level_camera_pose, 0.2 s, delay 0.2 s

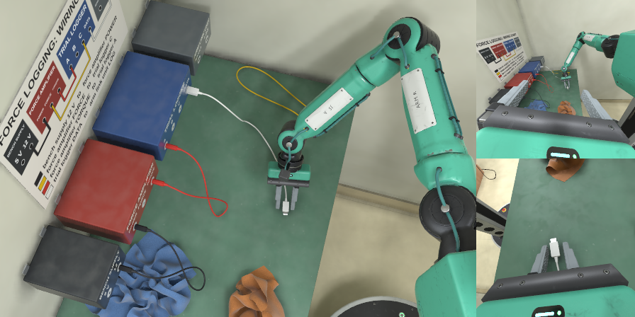R 128 1430 533, -6 81 -59, -100 0 9, 30. L 1 919 -27, 9 24 97, 93 33 -17, 110. Camera 2266, 0 90 43, 100 0 0
R532858383494581441400500509030 L500730243509524597593533483110

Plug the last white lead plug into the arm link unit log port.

R532858383494581442400499509000
